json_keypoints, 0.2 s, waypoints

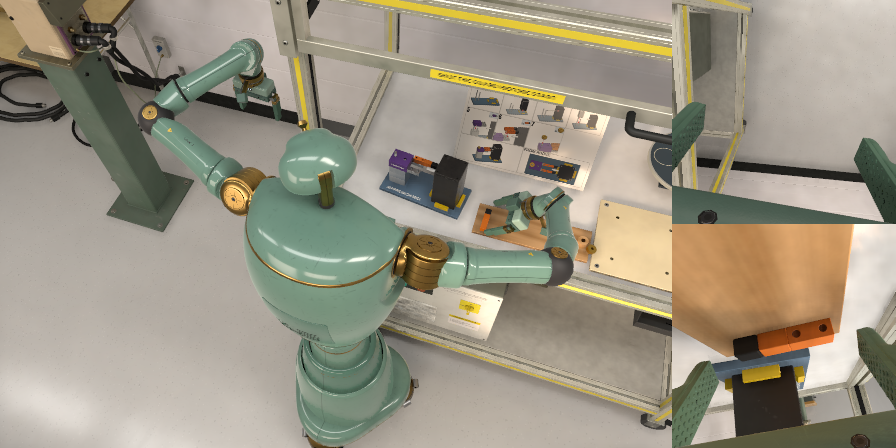R 446 -320 31, -6 71 -70, -100 -8 0, 102. L 351 397 289, 0 0 -100, 0 100 0, 110. Base. Camera -585 -421 1539, 45 29 -84, 45 -89 -7
{"right": {"points": [452.4, -405.1, 115.9, 506.8, -315.4, 31.5, 384.8, -325.1, 31.3]}, "left": {"points": [350.6, 396.6, 409.0, 350.5, 461.5, 289.0, 350.6, 331.5, 289.1]}, "base": [0.0, 0.0, 0.000]}

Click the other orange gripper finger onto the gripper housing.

{"right": {"points": [451.4, -391.8, 101.4, 506.0, -302.0, 17.1, 384.0, -311.6, 16.7]}, "left": {"points": [350.7, 396.8, 409.6, 350.7, 461.7, 289.6, 350.8, 331.7, 289.6]}, "base": [-0.1, 0.1, -0.001]}
